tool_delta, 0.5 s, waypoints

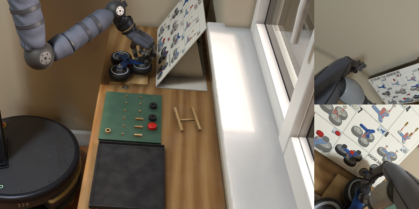R 21 981 1485, 0 100 0, 100 0 -4, 17, tips 15 29 124, 24 61 125, 6 62 125, -10 43 56, -22 42 51. L 101 503 1656, 0 100 0, -97 0 -24, 96, tips 15 12 123, 21 -106 124, 4 -106 125, -13 -107 122, -28 -104 102. Camera 1815, 5 63 78, 100 -8 0

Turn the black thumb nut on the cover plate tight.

R500500501500500528485t512531487i497485494m499486494r500500500l500500500 L500500500
